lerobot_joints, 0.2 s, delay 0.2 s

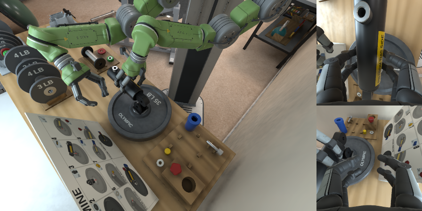R joints 52 14 31 53 113 -152 52, 474 -414 161, 34 69 -64, 90 -44 0, 39, tips 18 -28 146, 18 27 146, -18 28 146, -18 -28 146. L joints -61 24 22 60 34 -104 56, 368 -331 133, 13 -29 -95, -78 56 -28, 53, tips 18 35 146, 18 -34 146, -18 -33 146, -18 34 146. Torso joints 798. Base. Camera 772 -169 653, -54 -3 -84, -16 98 7
{"right_j1.pos": 51.6, "right_j2.pos": 14.2, "right_j3.pos": 30.9, "right_j4.pos": 52.8, "right_j5.pos": 112.9, "right_j6.pos": -151.9, "right_j7.pos": 52.4, "right_grip.pos": 31, "right_thumb_x.pos": 18.3, "right_thumb_y.pos": -28.0, "right_thumb_z.pos": 146.2, "right_index_x.pos": 18.4, "right_index_y.pos": 27.4, "right_index_z.pos": 146.4, "right_middle_x.pos": -18.4, "right_middle_y.pos": 27.5, "right_middle_z.pos": 146.2, "right_ring_x.pos": -18.4, "right_ring_y.pos": -27.9, "right_ring_z.pos": 146.3, "left_j1.pos": -60.8, "left_j2.pos": 23.5, "left_j3.pos": 21.7, "left_j4.pos": 59.6, "left_j5.pos": 34.1, "left_j6.pos": -103.8, "left_j7.pos": 56.1, "left_grip.pos": 42, "left_thumb_x.pos": 18.5, "left_thumb_y.pos": 34.6, "left_thumb_z.pos": 146.1, "left_index_x.pos": 18.4, "left_index_y.pos": -34.3, "left_index_z.pos": 146.0, "left_middle_x.pos": -18.4, "left_middle_y.pos": -33.2, "left_middle_z.pos": 146.1, "left_ring_x.pos": -18.4, "left_ring_y.pos": 34.5, "left_ring_z.pos": 146.4, "t1.pos": 797.7, "forward.pos": 0.0, "left.pos": 0.0, "turn_left.pos": 0.0}

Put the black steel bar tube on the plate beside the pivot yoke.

{"right_j1.pos": 51.5, "right_j2.pos": 14.0, "right_j3.pos": 31.0, "right_j4.pos": 52.9, "right_j5.pos": 112.9, "right_j6.pos": -151.9, "right_j7.pos": 52.5, "right_grip.pos": 31, "right_thumb_x.pos": 18.3, "right_thumb_y.pos": -27.6, "right_thumb_z.pos": 146.0, "right_index_x.pos": 18.4, "right_index_y.pos": 27.7, "right_index_z.pos": 146.4, "right_middle_x.pos": -18.4, "right_middle_y.pos": 27.9, "right_middle_z.pos": 146.3, "right_ring_x.pos": -18.4, "right_ring_y.pos": -28.2, "right_ring_z.pos": 146.4, "left_j1.pos": -63.4, "left_j2.pos": 26.3, "left_j3.pos": 20.0, "left_j4.pos": 56.6, "left_j5.pos": 31.7, "left_j6.pos": -100.8, "left_j7.pos": 57.2, "left_grip.pos": 30, "left_thumb_x.pos": 18.4, "left_thumb_y.pos": 4.3, "left_thumb_z.pos": 136.3, "left_index_x.pos": 18.4, "left_index_y.pos": 8.5, "left_index_z.pos": 128.5, "left_middle_x.pos": -18.4, "left_middle_y.pos": 8.4, "left_middle_z.pos": 128.5, "left_ring_x.pos": -18.4, "left_ring_y.pos": -8.1, "left_ring_z.pos": 129.5, "t1.pos": 798.2, "forward.pos": 0.0, "left.pos": 0.3, "turn_left.pos": 0.0}
